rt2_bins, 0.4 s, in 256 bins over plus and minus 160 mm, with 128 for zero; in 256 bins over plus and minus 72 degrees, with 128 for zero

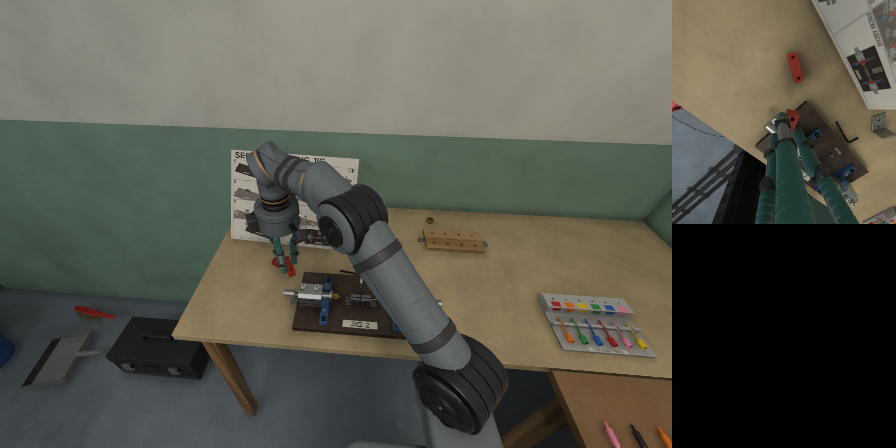R 536 358 120, 0 0 -100, 100 0 0, 29. Base. Camera 24 178 715, 75 7 -66, 9 -100 0

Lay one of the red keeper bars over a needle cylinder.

0 101 61 147 128 128 86 255 128 128 128
